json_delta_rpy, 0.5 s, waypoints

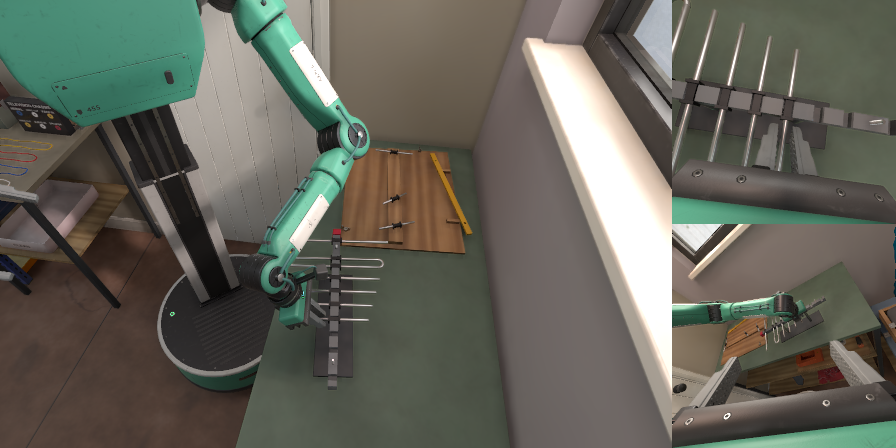R 363 -235 471, 33 82 -47, 74 -53 -41, 110. L 550 168 115, 26 42 -87, 85 -53 0, 16. Base. Camera 911 -9 908, -56 34 -76, 51 86 1

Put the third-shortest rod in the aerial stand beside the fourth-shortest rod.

{"right": {"position": {"x": 0.0, "y": -0.1, "z": 0.0}}, "left": {"position": {"x": -1.6, "y": -1.5, "z": 12.8}, "rotation": {"roll": -0.1, "pitch": 0.0, "yaw": 0.0}, "grip": 0.15}}
